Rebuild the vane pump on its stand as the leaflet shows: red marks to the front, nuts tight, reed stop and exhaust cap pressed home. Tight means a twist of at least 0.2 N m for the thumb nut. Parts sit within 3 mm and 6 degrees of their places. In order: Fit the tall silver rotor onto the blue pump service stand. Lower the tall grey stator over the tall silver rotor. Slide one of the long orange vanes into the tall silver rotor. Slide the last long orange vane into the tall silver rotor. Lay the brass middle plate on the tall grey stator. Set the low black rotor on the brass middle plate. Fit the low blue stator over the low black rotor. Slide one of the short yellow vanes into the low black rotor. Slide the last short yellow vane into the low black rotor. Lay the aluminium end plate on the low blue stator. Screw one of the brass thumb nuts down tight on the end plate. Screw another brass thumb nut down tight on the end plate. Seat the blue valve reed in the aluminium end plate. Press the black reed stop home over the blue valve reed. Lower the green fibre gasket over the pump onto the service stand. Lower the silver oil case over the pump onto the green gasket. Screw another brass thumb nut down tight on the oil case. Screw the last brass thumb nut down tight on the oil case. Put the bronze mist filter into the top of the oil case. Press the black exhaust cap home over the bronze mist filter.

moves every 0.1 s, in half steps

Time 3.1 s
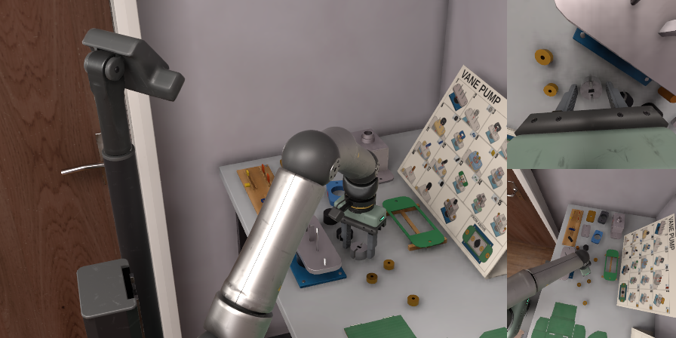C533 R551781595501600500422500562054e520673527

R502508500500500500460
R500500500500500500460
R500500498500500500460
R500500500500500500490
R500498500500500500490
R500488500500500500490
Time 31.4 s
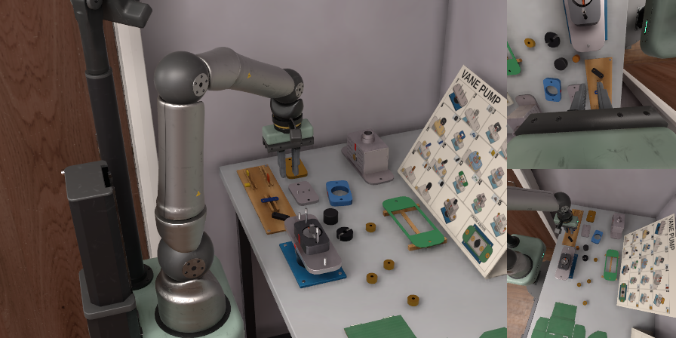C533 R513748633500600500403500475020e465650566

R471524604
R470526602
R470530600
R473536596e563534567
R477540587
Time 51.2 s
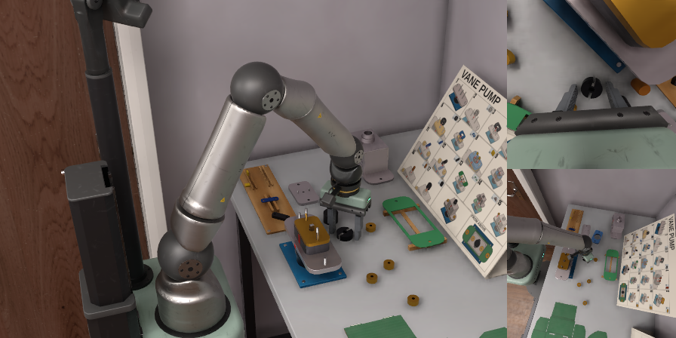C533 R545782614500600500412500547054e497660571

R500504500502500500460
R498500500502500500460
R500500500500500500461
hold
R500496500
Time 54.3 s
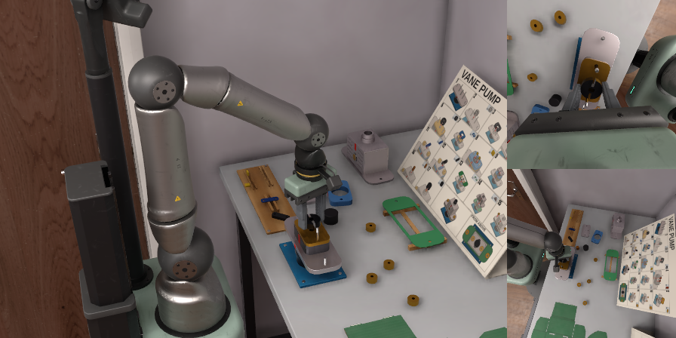C533 R524756591500600500418500443039e452650561

R500512502
R500512500
hold
hold
hold
R500506500
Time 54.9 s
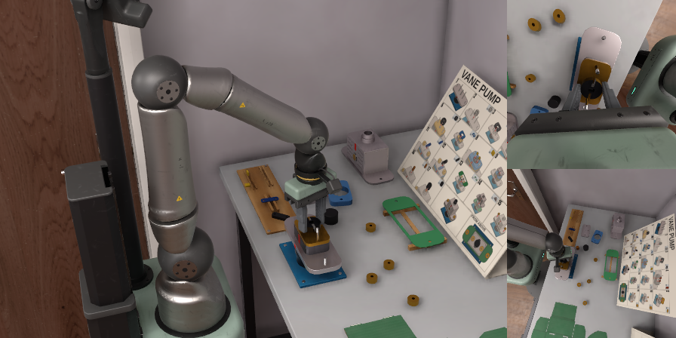C533 R524758591500600500418500443039e454650561

R500512500
R500510500
R500504500500500500515
hold
hold
hold
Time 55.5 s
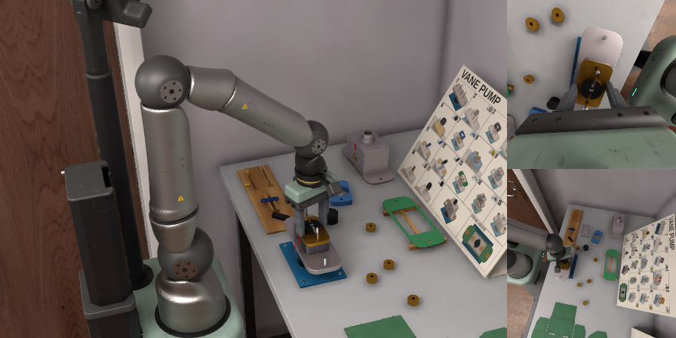C533 R524759591500600500418500443054e455650561

R500496500
R500478500
R501462504
R503456513500502500500
R509458524500504500500
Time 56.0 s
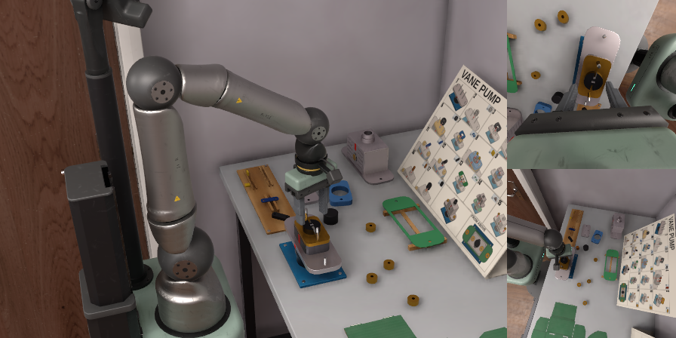C533 R524751593501600500417501444054e451650561

R514470540500506500500
R519482555500510502500
R525494571500516502500
R528504586500520500500
R531514595500524500500
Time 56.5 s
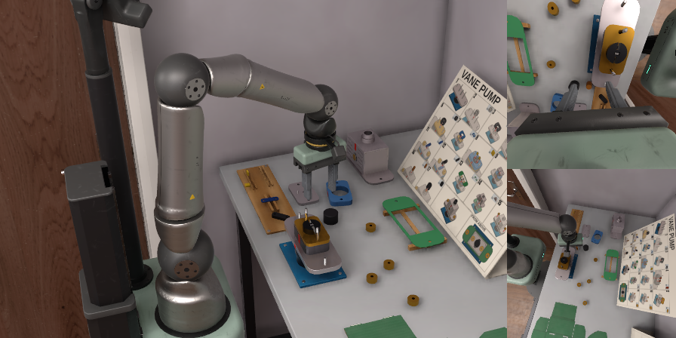C533 R531748612500600499410499456054e464650562

R532522599502526498513
R533526601502528498500
R534530599500528500500
R534536597500526500500
R533540595502526498500
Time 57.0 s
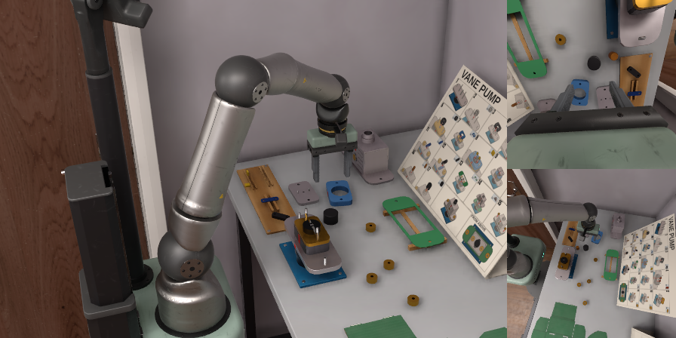C533 R540757639500600499402499480067e490657573

R528544586502524498500
R525548575500522500500
R520550558500516498500
R515550542502508498500
R509544524
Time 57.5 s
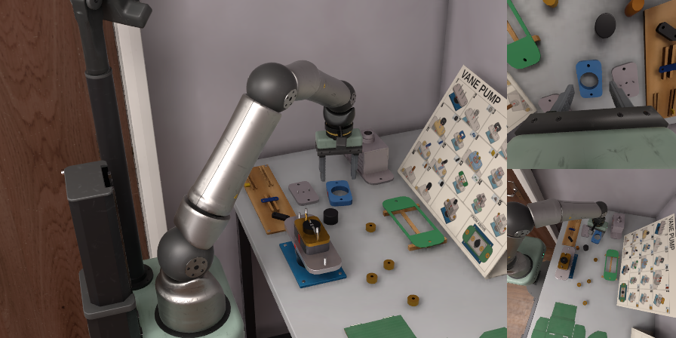C533 R546770656500600500400500495067e505668587

R506534511
R501518504
hold
R500500498500502500500
hold
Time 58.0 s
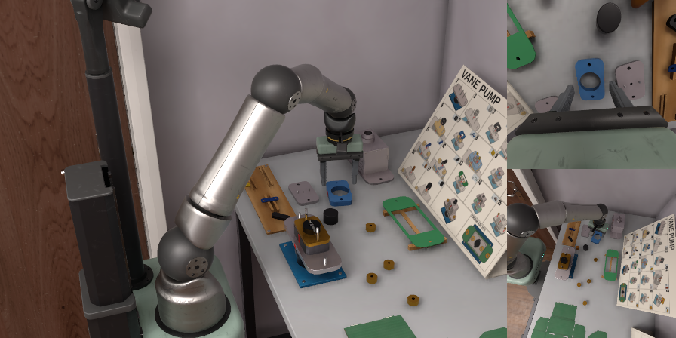C533 R546774657500600500400500496067e507670589

R500500500
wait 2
R500514500
R500528500
R502532500500498500500
R502528500
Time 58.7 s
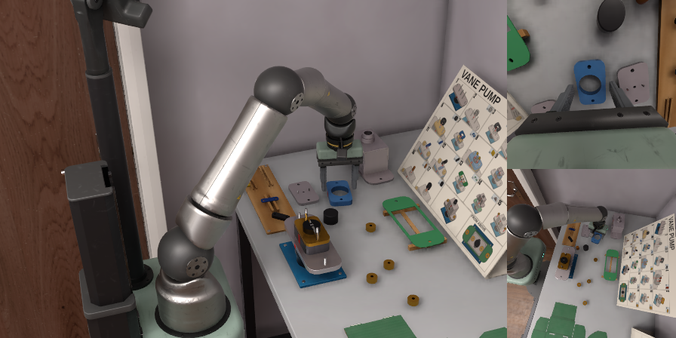C533 R546778657500600500400500495067e508672590

R500524500
R500518500
R500510500
hold
hold
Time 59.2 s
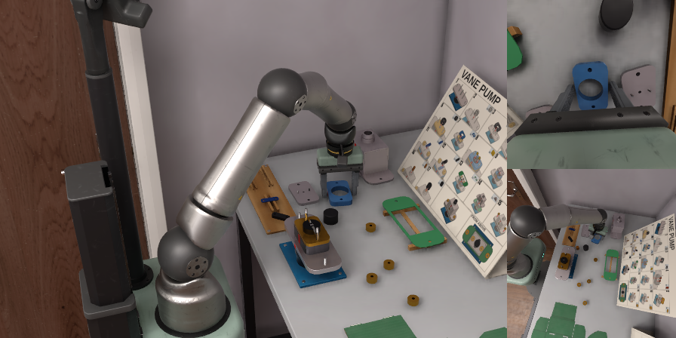C533 R546783657500600500400500495067e510673591

R500498500500500500460
R500500500500500500460
R500500500500500500490
R500500500500500500490
R500496500500500500490
R500480500
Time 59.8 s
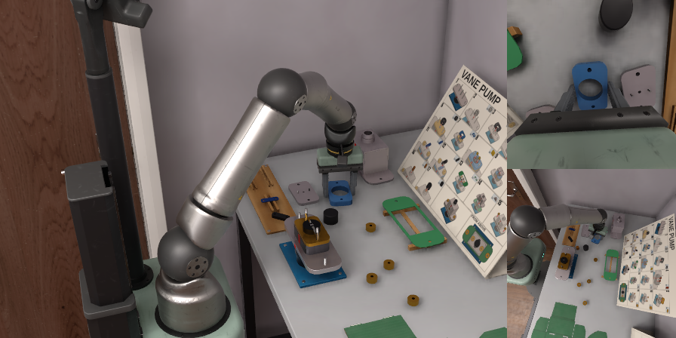C533 R546782657500600500400500495058e510673591

R498460498
R497442493
R496434483500498500500
R490434469500496500500
R485440458500496500500
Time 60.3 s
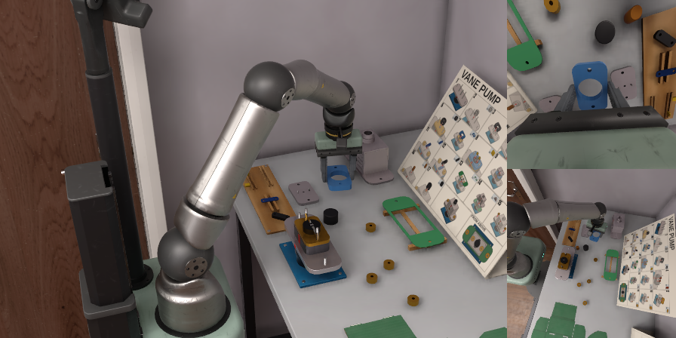C533 R545766652500600500400500493058e503667585

R481444445500494500500
R478448434500492500500
R472454420500492500500
R471458410498490500500
R468462403498490502500
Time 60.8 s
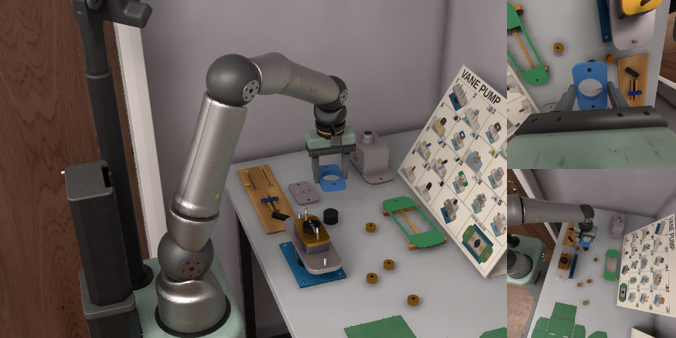C533 R537754631501600500401501485058e486655571

R466466401500490502500
R467470399500490500500
R467472399498490500500
R466476401498490502500
R467482405500492502500
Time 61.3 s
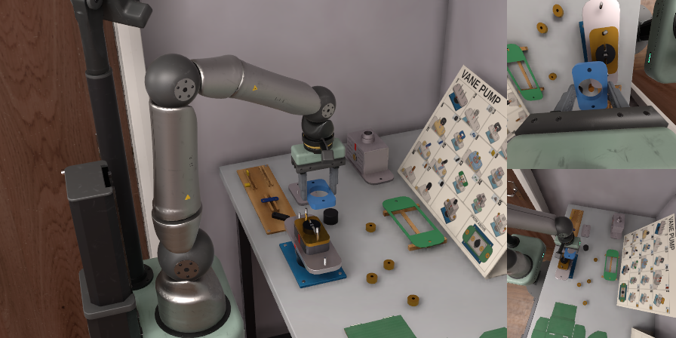C533 R528747603500600500403500476058e459650562

R473490418500496500500
R481498437
R488510461
R494518480
R499512494
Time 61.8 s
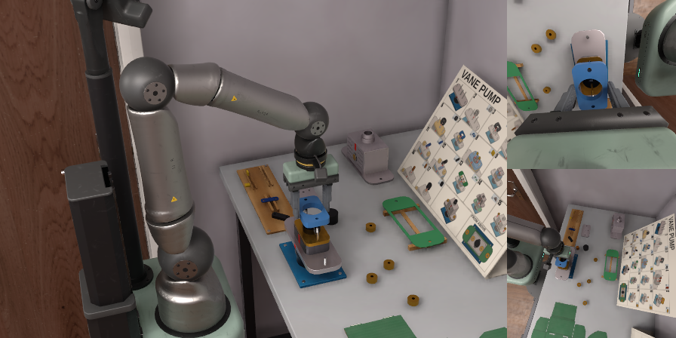C533 R524749591500600500403500475058e448650560

hold
R500498500
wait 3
R500504500500498500500
R500508500
R500510500
R500508502
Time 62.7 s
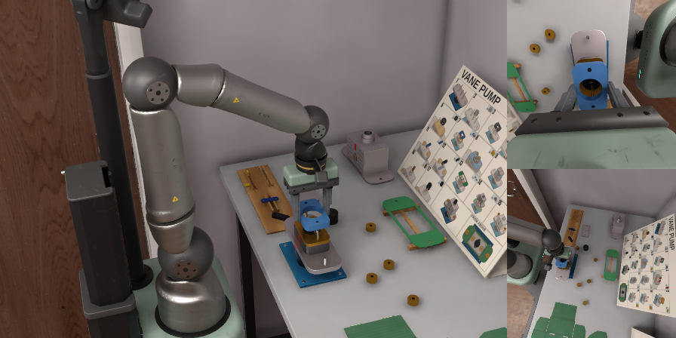C533 R524751591500600500403500474058e450650560

R500510500
R500510500
hold
hold
hold
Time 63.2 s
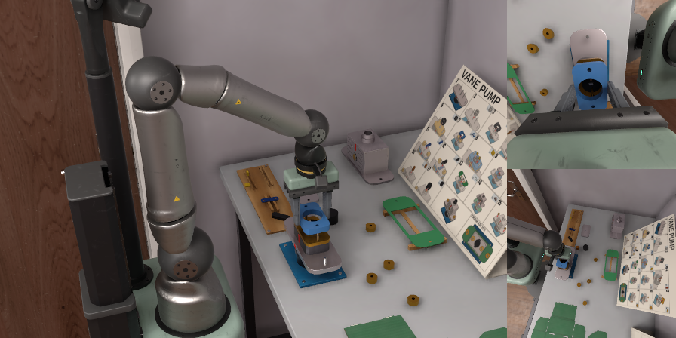C533 R524753591500600500403500474058e451650560

R500508500
R500516500
R500516500
R500514500
R500514500
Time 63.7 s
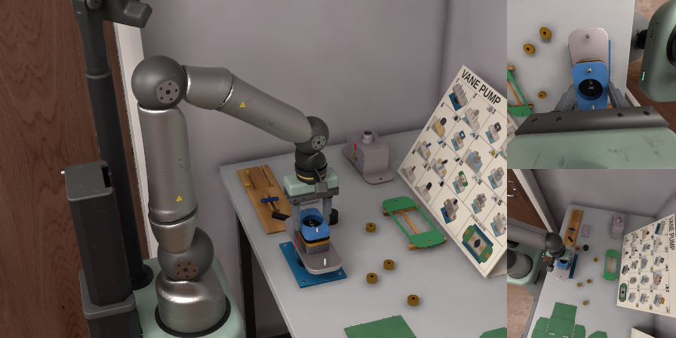C533 R524757591500600500403500474058e453650560

R500516500
R500510500
R500504500500500500514
hold
hold
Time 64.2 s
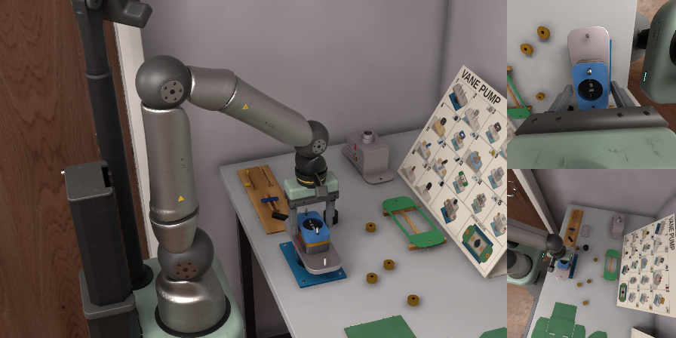C533 R524759591500600500403500474072e455650561

hold
R500498500
R500484502
R497468505
R490466518
R486470536
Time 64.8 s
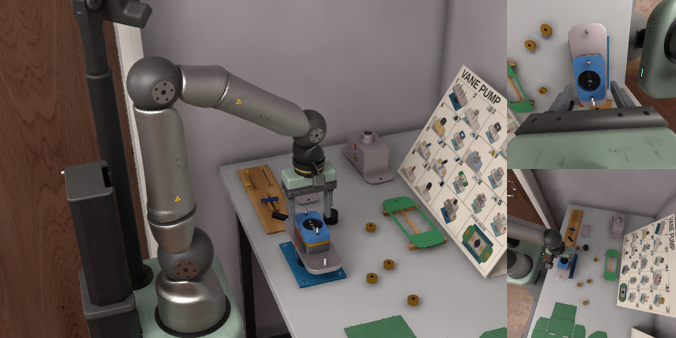C533 R523753594501600500403501474072e451650560

R478478555
R473486570
R468496583
R464504592
R461508596
